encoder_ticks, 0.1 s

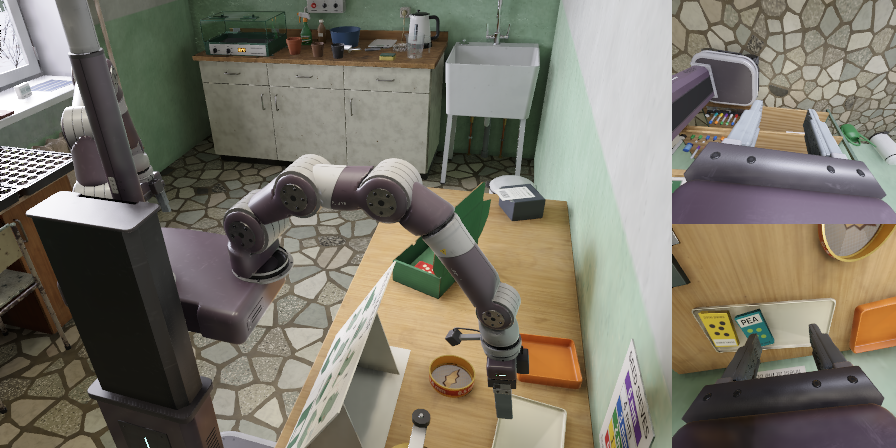R joints 96 50 21 70 4 30 -11, 10 -704 124, 1 -17 -99, 100 3 1, 67. L joints 29 23 31 102 19 27 -138, 381 328 170, 5 -14 -99, 100 -3 6, 59. Torso joints 789. Base. Camera -728 -649 947, 80 29 -52, 32 -95 -5
3145,2619,2283,2846,2092,2385,1920,67,2377,2313,2395,3209,2261,2350,480,59,789,0,0,2048

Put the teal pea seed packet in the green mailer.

3199,2731,2235,2725,2111,2437,1818,67,2376,2313,2395,3209,2261,2350,480,59,789,0,0,2048
